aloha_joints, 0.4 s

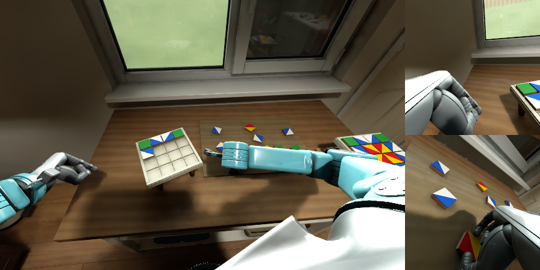R joints 29 50 -51 125 14 -112 115, 385 -315 793, -1 1 -100, 43 -90 -2, 20, tips 17 21 106, 17 70 107, 6 43 72. L joints 81 57 -89 126 30 -53 108, 503 127 938, 13 -54 -83, -98 -18 -4, 0, tips 21 -44 80, 18 -47 124, 6 -43 74. Torso joints 283. Base. Head -28 47. Camera 148 -37 1337, 60 -32 -73, -47 -88 0
[1.405, 0.989, -1.561, 2.200, 0.529, -0.924, 1.891, 0.00, 0.021, -0.044, 0.080, 0.018, -0.047, 0.124, 0.006, -0.043, 0.074, 0.500, 0.865, -0.885, 2.180, 0.243, -1.958, 2.005, 0.21, 0.017, 0.021, 0.106, 0.017, 0.070, 0.107, 0.006, 0.043, 0.072, 0.283, 0.000, 0.000, 0.000, -0.487, 0.822]

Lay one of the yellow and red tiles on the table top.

[1.402, 0.988, -1.562, 2.197, 0.526, -0.921, 1.891, 0.00, 0.022, -0.045, 0.081, 0.018, -0.047, 0.125, 0.006, -0.043, 0.074, 0.635, 0.896, -0.942, 2.261, 0.342, -2.012, 1.974, 0.06, 0.017, 0.027, 0.105, 0.018, 0.064, 0.106, 0.006, 0.043, 0.069, 0.284, 0.000, 0.000, 0.000, -0.490, 0.822]
